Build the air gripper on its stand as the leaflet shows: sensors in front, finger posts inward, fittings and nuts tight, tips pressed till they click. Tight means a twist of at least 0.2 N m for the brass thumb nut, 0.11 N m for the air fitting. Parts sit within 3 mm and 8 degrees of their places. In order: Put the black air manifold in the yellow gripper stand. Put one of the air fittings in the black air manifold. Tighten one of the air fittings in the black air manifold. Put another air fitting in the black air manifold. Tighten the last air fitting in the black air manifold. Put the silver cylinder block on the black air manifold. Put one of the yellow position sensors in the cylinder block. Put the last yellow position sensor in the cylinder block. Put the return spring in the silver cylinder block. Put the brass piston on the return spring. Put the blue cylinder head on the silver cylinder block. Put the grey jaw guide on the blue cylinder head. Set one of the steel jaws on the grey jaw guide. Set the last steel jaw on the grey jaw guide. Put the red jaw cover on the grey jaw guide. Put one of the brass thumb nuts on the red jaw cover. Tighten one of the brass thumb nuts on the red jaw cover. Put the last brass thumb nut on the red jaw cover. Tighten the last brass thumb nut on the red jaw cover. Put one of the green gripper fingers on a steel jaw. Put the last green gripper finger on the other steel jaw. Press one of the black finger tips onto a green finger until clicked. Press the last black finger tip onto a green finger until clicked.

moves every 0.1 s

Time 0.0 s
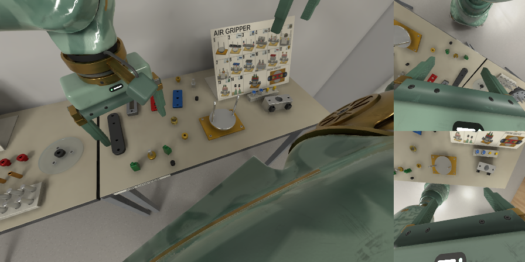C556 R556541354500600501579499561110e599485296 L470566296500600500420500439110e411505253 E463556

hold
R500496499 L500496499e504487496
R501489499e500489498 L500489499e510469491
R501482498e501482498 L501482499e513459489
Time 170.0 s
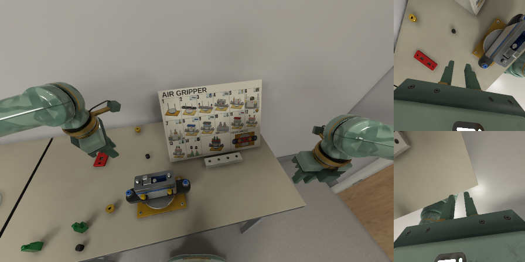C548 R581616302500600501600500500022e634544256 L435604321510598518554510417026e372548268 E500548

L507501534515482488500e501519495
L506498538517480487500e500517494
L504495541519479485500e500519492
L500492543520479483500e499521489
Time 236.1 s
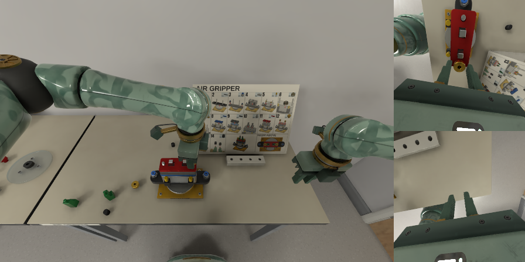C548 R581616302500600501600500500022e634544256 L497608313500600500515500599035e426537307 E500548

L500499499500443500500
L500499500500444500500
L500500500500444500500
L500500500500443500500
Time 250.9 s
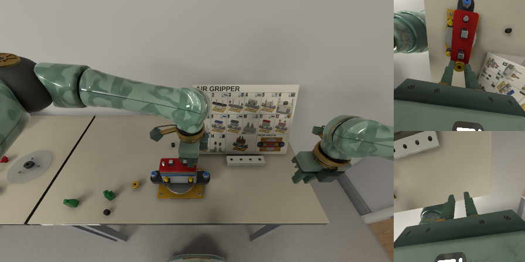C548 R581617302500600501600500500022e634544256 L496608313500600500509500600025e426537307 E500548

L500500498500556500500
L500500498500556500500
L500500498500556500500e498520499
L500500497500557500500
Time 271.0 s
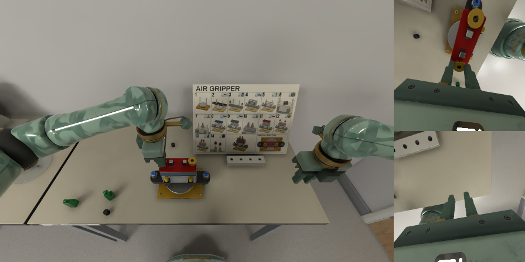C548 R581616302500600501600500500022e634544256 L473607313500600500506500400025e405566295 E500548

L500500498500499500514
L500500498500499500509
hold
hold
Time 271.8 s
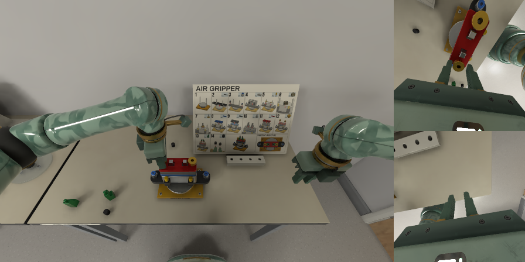C548 R581616302500600501600500500022e634544256 L473607313500600500523500403034e404565295 E500548

L500500500500452500500e497489502
L500500500500445500500
L500499499500444500500
L500499500500443500500
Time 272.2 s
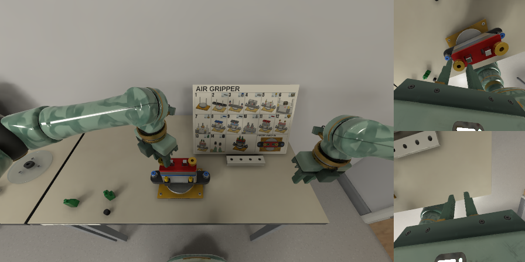C548 R581617302500600501600500500022e634544257 L474607313500600500585500448034e403560296 E500548

L500499500500443499500
L500499500500443499500
L499499499500444500500e499489502
L500500499500444500500
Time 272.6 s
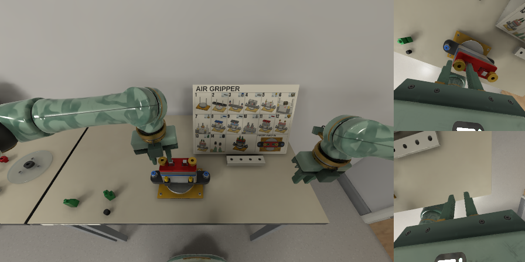C548 R581617302500600501600500500022e634544257 L473607313501600500596499529034e402554297 E500548

L500500499500443500500
L500499500500444500500
L500499500500444500500
L500499499500445500500
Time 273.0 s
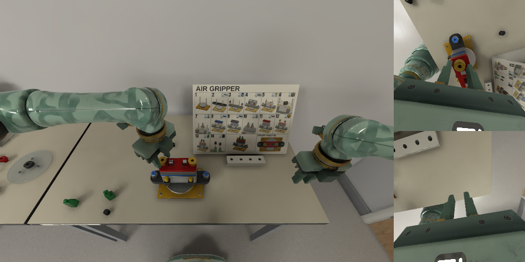C548 R581616302500600501600500500022e634544257 L474607313501600500544499590034e402548298 E500548

L499500499500444500500
L499500499500443500500
L500499500500444500500
L500499500500444500500
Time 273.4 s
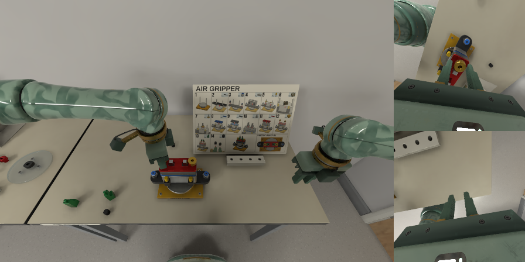C548 R581616302500600501600500500022e634544257 L473607313500600501473500596034e403541299 E500548

L500499499500444499500e500490500
L500499499500443499500
L500500499500447500500
L500500500499460500500
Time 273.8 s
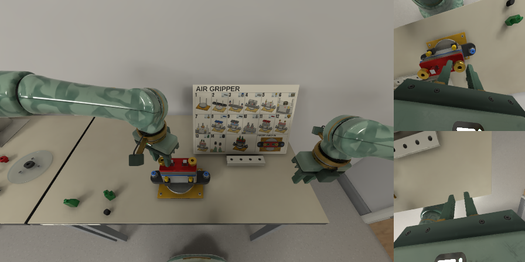C548 R581617302500600501600500500022e634544257 L473608313500600500408500540034e404536300 E500548

L500499500499476500500
L499499500500488500500
L499500499
hold
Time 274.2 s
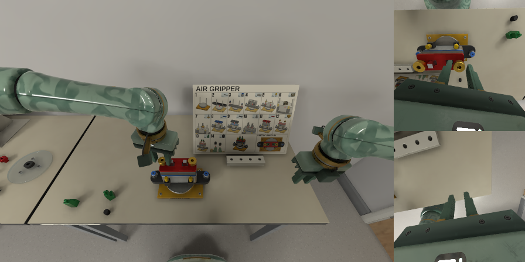C548 R581617302500600501600500500022e634544257 L473607313500600500403500524034e404535300 E500548

hold
L500500500500500500466
hold
hold
hold
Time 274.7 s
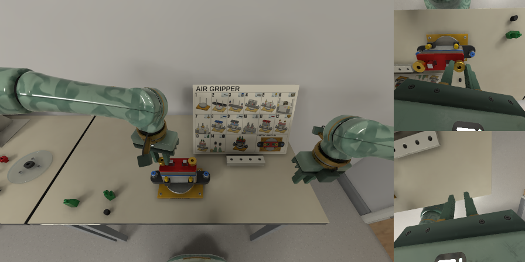C548 R581617302500600501600500500022e634544257 L473608313500600500403500524025e405535300 E500548

L500499499500504500500
L500499499500511500500
L500499499500524500500
L500499499500541500500
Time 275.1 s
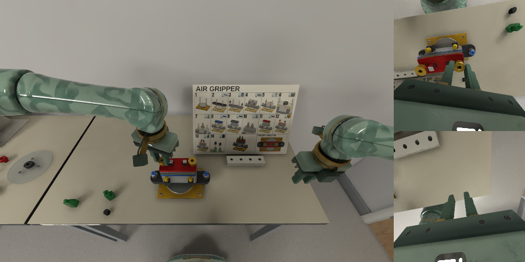C548 R581617302500600501600500500022e634544256 L473607313500600500409500541025e404536300 E500548

L501499499500552500500
L501499499500556500500
L501499499500557500500
L501499499500557500500e497518498
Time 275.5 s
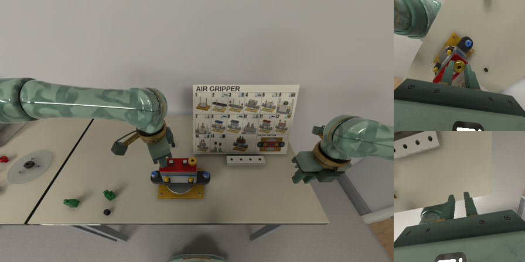C548 R581617302500600501600500500022e634544256 L473608313500600500466500594025e403541299 E500548

L501499498500556500500
L501499498500556500500
L502499498499556500500
L502499497499557500500
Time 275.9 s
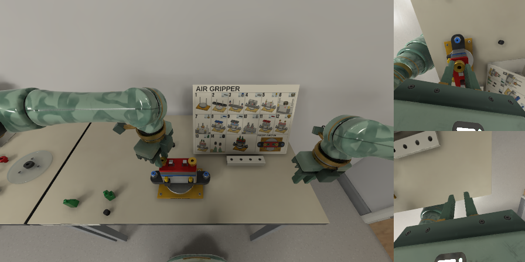C548 R581617302500600501600500500022e634544256 L473607313500600500546500589025e402547298 E500548

L501499497500557500500
L501499497499557500500
L501499496499556500500
L501499496499556500500e500518497
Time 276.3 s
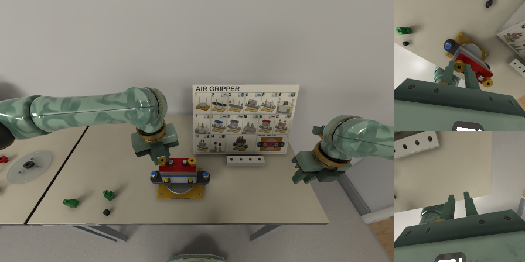C548 R581617302500600501600500500022e634544256 L473607313500600500593500536025e402553297 E500548

L501499496499557500500
L500499496499557500500
L500499496499556500500
L500499496499557500500
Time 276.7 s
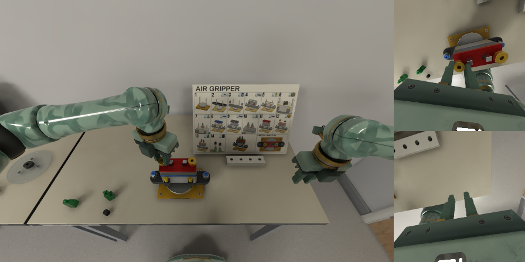C548 R580617302500600501600500500022e634544256 L473607313501600500584500446025e403559296 E500548

L499500496499557500500
L499500496499557500500
L499500497499548500500e504515497
L499500497499532500500
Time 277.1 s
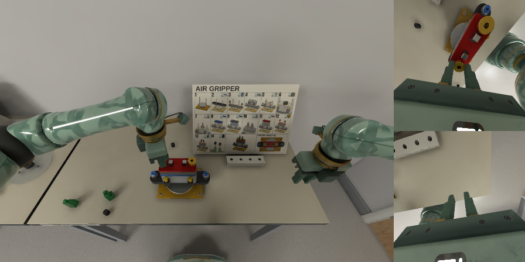C548 R580617302500600501600500500022e634544256 L473607313501600500522500402025e404565295 E500548

L499499497499518500500
hold
hold
hold
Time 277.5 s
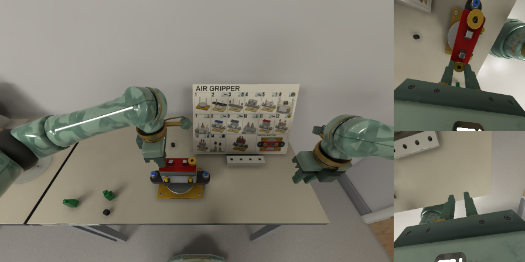C548 R581616302500600501600500500022e634544256 L474607313501600500506500400025e404567294 E500548

L498499497500500501514
L498499497500500501509
L499499498
L500500500499499500500
